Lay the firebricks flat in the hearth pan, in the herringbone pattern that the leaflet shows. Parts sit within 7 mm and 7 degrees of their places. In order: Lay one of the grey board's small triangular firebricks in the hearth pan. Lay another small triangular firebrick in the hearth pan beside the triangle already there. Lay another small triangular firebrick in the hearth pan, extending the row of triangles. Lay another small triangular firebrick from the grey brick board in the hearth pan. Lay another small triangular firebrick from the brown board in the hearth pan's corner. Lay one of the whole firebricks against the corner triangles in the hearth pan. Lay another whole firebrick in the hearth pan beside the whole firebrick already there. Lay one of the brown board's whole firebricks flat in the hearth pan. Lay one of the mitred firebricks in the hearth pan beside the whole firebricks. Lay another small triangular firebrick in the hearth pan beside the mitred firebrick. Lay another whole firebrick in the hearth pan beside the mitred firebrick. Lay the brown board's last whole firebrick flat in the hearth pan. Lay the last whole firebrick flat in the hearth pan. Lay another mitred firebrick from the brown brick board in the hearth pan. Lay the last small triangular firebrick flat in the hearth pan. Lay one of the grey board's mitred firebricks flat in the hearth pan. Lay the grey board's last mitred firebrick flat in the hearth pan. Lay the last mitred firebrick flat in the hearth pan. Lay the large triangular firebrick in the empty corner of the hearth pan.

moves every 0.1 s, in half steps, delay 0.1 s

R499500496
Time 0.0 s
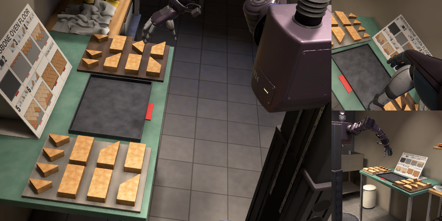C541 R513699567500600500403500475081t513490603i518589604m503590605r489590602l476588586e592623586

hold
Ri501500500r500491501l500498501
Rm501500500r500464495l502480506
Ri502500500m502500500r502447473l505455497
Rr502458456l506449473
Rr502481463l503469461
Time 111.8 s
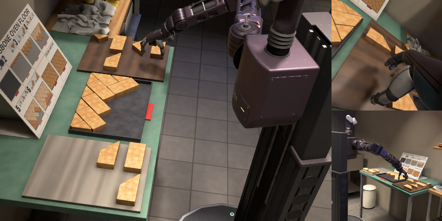C541 R505751626500600500405500532067t512499604i520579605m505579605r492534555l482532550e584675620

B489438538
B490440537
B490444535
B491448533
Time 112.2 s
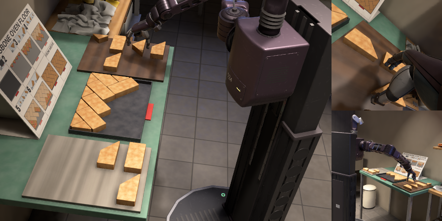C541 R489751641500600499402500522067t512499604i520579605m505579605r492534555l482532550e570675642

B492452531
B493457527
B494464523
B494471518
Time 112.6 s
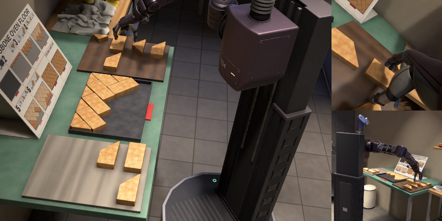C541 R476751650500600500401500514067t512499604i520579605m505579605r492534555l482532550e557675657

R501498494 B496477514
B497484510
hold
hold
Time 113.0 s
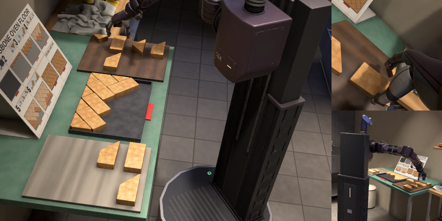C541 R471751654500600500400500510067t512499604i520579605m505579605r492534555l482532550e552675663

hold
hold
hold
R501530504
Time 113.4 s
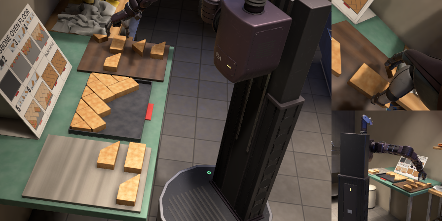C541 R471751653500600500400500510067t512499604i520579605m505579605r492534555l482532550e552675663

R505552503
R505558503
R502542500t500506500i500495500m500494500
R500522498t500512500i500489500m500488500
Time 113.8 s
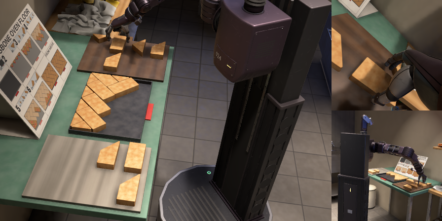C541 R471759654500600500400500510067t512500605i520579605m505579605r492534555l482532550e549678663

Rt500512500i500489500m500488500
Rt500502500i500498500m501500500
Rt501506500i500499500m500498499
Rt501515499i499495500m500494499r500500497l500501498
R502496498t501521498i499491500m500490498l501500498
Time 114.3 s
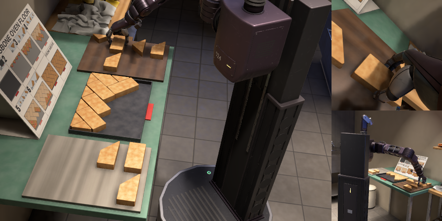C541 R471761654500600500400500510052t513507605i520572606m505572605r492534555l482532550e549679663

R500484498l501500498
R500468498t501521497i499488499m500487498r500500498l501500498
R499448494500498500500r500500498
R502438490500494500500r500500498l500500498
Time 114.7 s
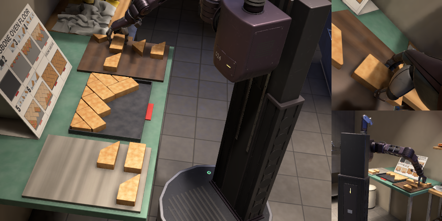C541 R471758654500600500400500510049t513509605i520571606m506571605r492534552l483533547e550676663

R502452473500482500500r500500498l500500498e510478501
R504474457500470500500
R504490435500454502500i500490499m499489498r500500498l500501498
R506496418500442500500
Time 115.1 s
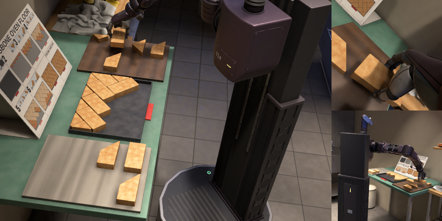C541 R472750649500600500400500497049t513509605i520570606m506570605r492534549l482533545e551672663

R506498406500434500500
R508498406500432500500r499501499l500501499
R508498404500432500500
R508498406500432500500
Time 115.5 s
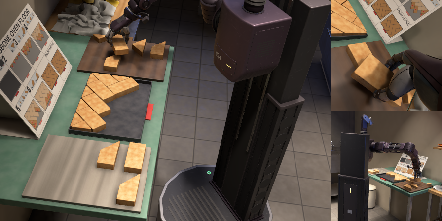C541 R473750633500600500410500456049t513509605i520570606m505570605r492535548l482534543e544668662

R508498404500432500500
R510498403498432500500r500501499
R510496403498432500500
R508496406500432500500
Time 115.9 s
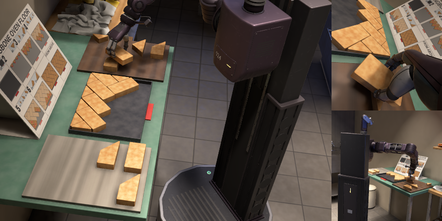C541 R475750614500600500441500419049t513509605i520570606m505570605r491536547l482535543e538673661

R508496406500432500500
R508498406500432500500
R509498408500432500500
R509496408500432500500
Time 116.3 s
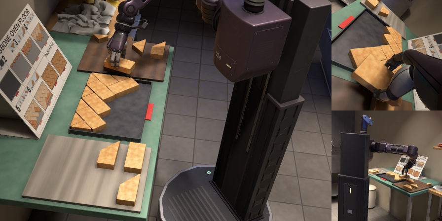C541 R477750599500600500476500403049t513509605i520570606m505570605r491536547l482535543e525676656

R508496406500432500500
R508498406500434500500
R509498408500434500500
R509498408500434500500
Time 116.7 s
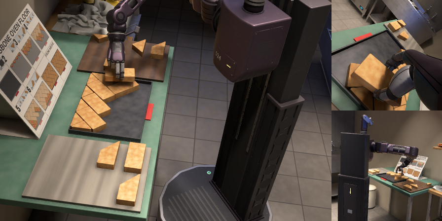C541 R479750582500600500519500402049t513509605i520570606m505570605r491536547l482535543e510680647

R509502414500436500500e421510429
R508506420498442500500
R507512438500456500500
R506514459500472500500
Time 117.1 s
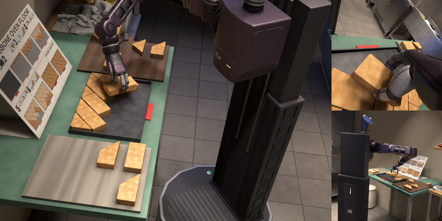C541 R480751566500600500556500417049t513509605i520570606m505570605r491536547l482535543e497682633

R505510479500486500500
hold
hold
hold
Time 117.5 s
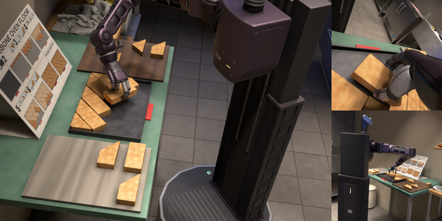C541 R481753563501600500564499423049t513509605i520570606m505570605r491536547l482535543e495683630

hold
R502498500
R502498502
hold
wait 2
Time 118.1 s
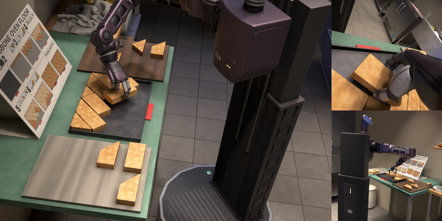C541 R481753563501600500564499423049t513509605i520570606m505570605r491536547l482535543e495683630

R502506498500500502500
R501514496
R501522496
R501522496
R502518498
